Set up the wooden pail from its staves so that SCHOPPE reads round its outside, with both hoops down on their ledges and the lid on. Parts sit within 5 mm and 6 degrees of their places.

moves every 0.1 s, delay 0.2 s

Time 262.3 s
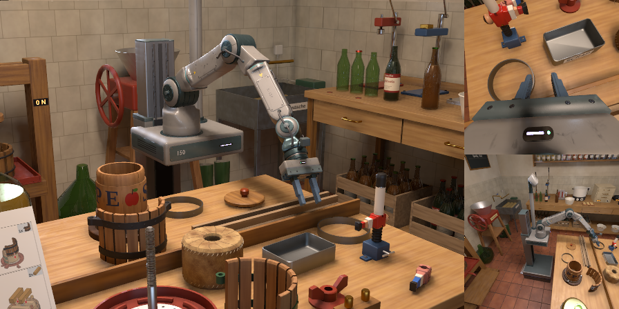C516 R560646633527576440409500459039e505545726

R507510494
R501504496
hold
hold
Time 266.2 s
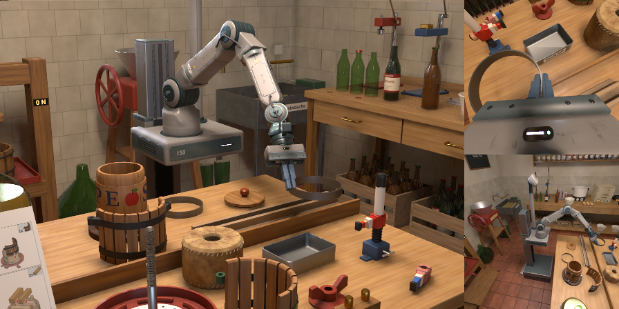C516 R540633635513575435402500481004e504535734

R427478508500510500500
R429478508500510500500
R428478507500510500500
R427478508500510500500
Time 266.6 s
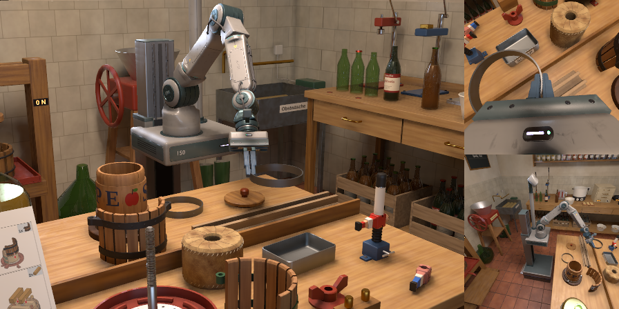C516 R511624638504575434400500493004e496523740

R427480509500511500500
R427483510500512499500
R427486511500514499500
R426489512500516500500
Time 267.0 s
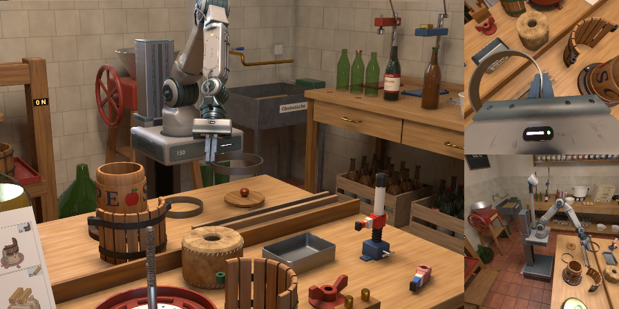C516 R482616641495575434400499507004e484514745

R425491513500518500500
R425493513500518500500
R425493513500518500500
R425493513500518500500
